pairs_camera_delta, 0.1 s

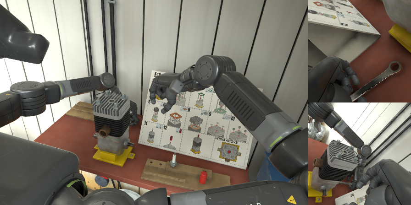R 14 8 683, -23 72 66, -64 -62 45, 16, tips 15 25 124, 15 69 125, 7 43 74, -10 41 66, -21 40 59. L -119 100 1034, -3 81 58, -96 -19 22, 13, tips 17 -26 106, 18 -66 107, 7 -43 74, -10 -40 66, -22 -39 60. Base. Camera 633, 5 -85 -52

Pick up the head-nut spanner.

R: position x=+0 y=+0 z=+0 grip=-1 thumb thumb_x=+0 thumb_y=+0 thumb_z=+0 index index_x=+0 index_y=+0 index_z=+0 middle middle_x=+0 middle_y=+0 middle_z=+0 ring ring_x=+0 ring_y=+0 ring_z=-1 little little_x=+0 little_y=+0 little_z=+0 | L: position x=+0 y=+0 z=+0 rotation rx=+0.3 ry=+0.1 rz=+0.0 grip=+1 thumb thumb_x=+0 thumb_y=-1 thumb_z=+0 index index_x=+0 index_y=-1 index_z=+0 middle middle_x=+0 middle_y=+0 middle_z=+1 ring ring_x=+0 ring_y=+0 ring_z=+0 little little_x=+0 little_y=+0 little_z=+0 | base forward=+0 left=+0 turn_left=+0.0
